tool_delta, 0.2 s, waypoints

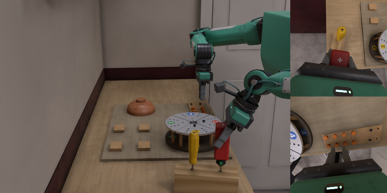R 249 520 1511, -1 100 -4, 0 4 100, 23. L 208 459 934, -49 87 9, 19 1 98, 42. Base. Camera 635, -1 32 95, 100 2 0

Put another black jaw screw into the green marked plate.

R486614529504500500500 L500500500499500500490 B500500500
